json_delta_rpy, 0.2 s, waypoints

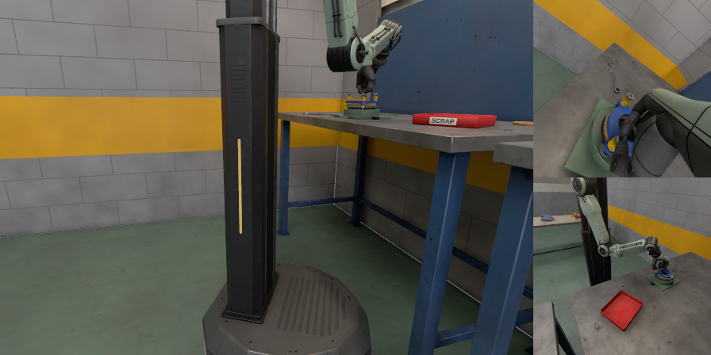R 239 509 964, 1 0 -100, -38 93 0, 3, tips 22 39 128, 24 71 131, 8 52 77, -13 50 69. Base. Camera 141 -896 942, -23 94 -26, 97 24 1

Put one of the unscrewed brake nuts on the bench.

{"arm": {"position": {"x": -1.0, "y": 0.3, "z": -0.9}, "rotation": {"roll": 0.0, "pitch": 0.3, "yaw": 19.8}, "grip": 0.00, "thumb": {"thumb_x": 1.3, "thumb_y": 5.5, "thumb_z": -2.0}, "index": {"index_x": 1.5, "index_y": -7.4, "index_z": -3.6}, "middle": {"middle_x": 0.0, "middle_y": 0.5, "middle_z": -0.5}, "ring": {"ring_x": 0.0, "ring_y": 0.4, "ring_z": -0.6}}, "base": {"forward": -0.1, "left": 0.0, "turn_left": 0.0}}
